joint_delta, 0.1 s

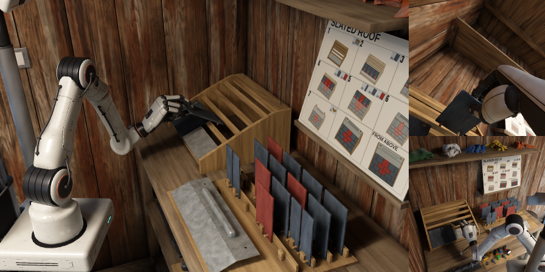R joints -75 34 121 88 -123 24, 421 557 205, 90 40 -19, 18 7 98, 0, tips 22 56 176, 33 78 178, 9 77 178, -15 61 79, -31 59 72. Torso joints 463. Base. Camera 647 -1070 928, -9 88 -46, 100 8 -4

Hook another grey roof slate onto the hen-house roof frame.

R504531481511482504499t502525491i497487495m499484491r500500500l501500500 B500500500
